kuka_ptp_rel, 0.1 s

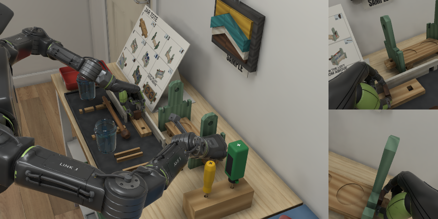R joints 79 39 -94 82 54 -29 63, 645 -115 53, 16 40 -91, 97 9 21, 10, tips 17 30 124, 16 66 125, 6 45 63, -10 43 56, -22 42 51. L joints 57 63 -74 123 29 -51 85, 489 181 54, 20 -36 -91, -98 -8 -18, 12, tips 15 -28 124, 17 -65 125, 6 -44 68, -10 -40 60, -21 -39 55. Torso joints 380. Base. Camera 167 -993 916, 28 77 -57, 94 -33 2

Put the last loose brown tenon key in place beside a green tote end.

R: PTP_REL {A1 0.07, A2 0.05, A3 0.03, A4 0.12, A5 0.03, A6 -0.10, A7 0.02}
R: GRIP(0.0)
L: GRIP(0.0)
L: SET_middle({middle_x 0.0, middle_y 0.0, middle_z -1.0})
L: SET_little({little_x -0.2, little_y -0.6, little_z -1.4})
